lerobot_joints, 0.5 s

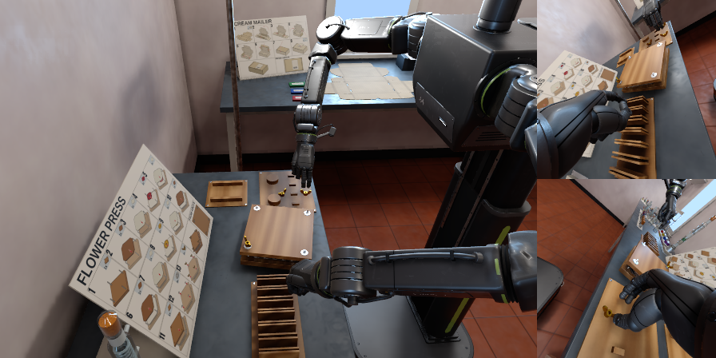R joints 77 54 -120 114 74 -21 -15, 383 -133 62, 0 0 -100, 25 97 -1, 24, tips 12 21 105, 20 58 106, 6 58 106, -8 34 56, -18 33 50. L joints 90 74 -121 102 115 -30 -51, 454 309 123, 0 0 -100, -54 84 0, 0, tips 28 -66 79, 24 -93 101, 4 -33 54, -8 -32 50, -18 -31 46. Torso joints 764. Base. Camera 564 719 736, -6 -79 -61, -100 7 0
{"right_j1.pos": 77.4, "right_j2.pos": 54.2, "right_j3.pos": -120.0, "right_j4.pos": 113.9, "right_j5.pos": 73.7, "right_j6.pos": -21.4, "right_j7.pos": -14.5, "right_grip.pos": 30, "right_thumb_x.pos": 12.4, "right_thumb_y.pos": 20.8, "right_thumb_z.pos": 104.7, "right_index_x.pos": 20.2, "right_index_y.pos": 57.7, "right_index_z.pos": 105.6, "right_middle_x.pos": 5.7, "right_middle_y.pos": 57.8, "right_middle_z.pos": 105.6, "right_ring_x.pos": -8.1, "right_ring_y.pos": 33.6, "right_ring_z.pos": 55.5, "right_little_x.pos": -18.2, "right_little_y.pos": 33.1, "right_little_z.pos": 49.8, "left_j1.pos": 90.3, "left_j2.pos": 73.9, "left_j3.pos": -121.0, "left_j4.pos": 102.4, "left_j5.pos": 115.1, "left_j6.pos": -30.2, "left_j7.pos": -50.7, "left_grip.pos": 0, "left_thumb_x.pos": 27.5, "left_thumb_y.pos": -65.6, "left_thumb_z.pos": 79.4, "left_index_x.pos": 24.0, "left_index_y.pos": -92.7, "left_index_z.pos": 101.4, "left_middle_x.pos": 4.5, "left_middle_y.pos": -33.4, "left_middle_z.pos": 54.0, "left_ring_x.pos": -8.1, "left_ring_y.pos": -31.6, "left_ring_z.pos": 49.5, "left_little_x.pos": -18.3, "left_little_y.pos": -31.4, "left_little_z.pos": 45.7, "t1.pos": 763.7, "forward.pos": 0.0, "left.pos": 0.0, "turn_left.pos": 0.0}

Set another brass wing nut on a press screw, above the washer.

{"right_j1.pos": 75.1, "right_j2.pos": 52.6, "right_j3.pos": -120.6, "right_j4.pos": 110.8, "right_j5.pos": 74.1, "right_j6.pos": -18.7, "right_j7.pos": -16.8, "right_grip.pos": 30, "right_thumb_x.pos": 12.5, "right_thumb_y.pos": 20.7, "right_thumb_z.pos": 104.7, "right_index_x.pos": 20.2, "right_index_y.pos": 57.6, "right_index_z.pos": 105.6, "right_middle_x.pos": 5.7, "right_middle_y.pos": 58.2, "right_middle_z.pos": 105.5, "right_ring_x.pos": -8.1, "right_ring_y.pos": 33.5, "right_ring_z.pos": 55.5, "right_little_x.pos": -17.9, "right_little_y.pos": 33.1, "right_little_z.pos": 49.1, "left_j1.pos": 90.2, "left_j2.pos": 73.9, "left_j3.pos": -121.0, "left_j4.pos": 102.3, "left_j5.pos": 115.1, "left_j6.pos": -30.1, "left_j7.pos": -50.8, "left_grip.pos": 0, "left_thumb_x.pos": 27.6, "left_thumb_y.pos": -66.2, "left_thumb_z.pos": 79.0, "left_index_x.pos": 23.9, "left_index_y.pos": -92.5, "left_index_z.pos": 101.5, "left_middle_x.pos": 4.5, "left_middle_y.pos": -33.4, "left_middle_z.pos": 53.9, "left_ring_x.pos": -8.0, "left_ring_y.pos": -31.2, "left_ring_z.pos": 49.6, "left_little_x.pos": -18.2, "left_little_y.pos": -31.4, "left_little_z.pos": 46.5, "t1.pos": 763.7, "forward.pos": 0.0, "left.pos": -0.1, "turn_left.pos": 0.0}
